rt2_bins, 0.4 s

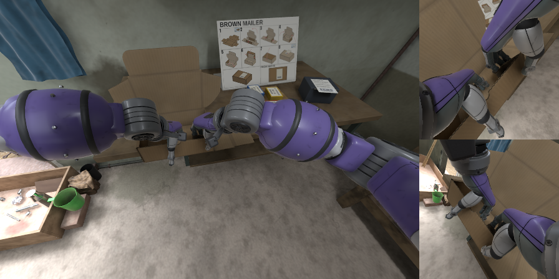R 509 -62 865, 6 3 -100, 88 47 7, 29, tips 15 28 125, 21 83 125, 4 61 126, -12 59 122. L 524 29 841, -5 2 -100, -94 33 6, 96, tips 15 9 124, 21 -102 126, 4 -102 126, -12 -103 122. Base. Camera 180 -15 1245, 66 -13 -74, -19 -98 0

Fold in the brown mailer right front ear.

0 132 100 128 128 128 128 125 128 124 128 128 133 128 128 136 128 128 138 128 128 128 128 128 128 128 1 128 128 128 128 128 128 128 128 128 128 128 128 128 128 128
